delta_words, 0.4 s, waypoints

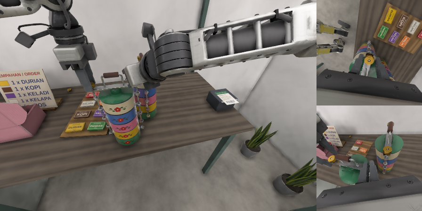R -75 198 351, -48 58 66, 81 0 59, 5. L -215 201 324, -1 100 -1, -22 0 98, 34. Base. Head 0 42. Camera 501, 0 67 74, 100 0 0

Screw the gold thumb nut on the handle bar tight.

R right 1 tipaway 0 close 5 L right 0 close 23 B500500500 E499500
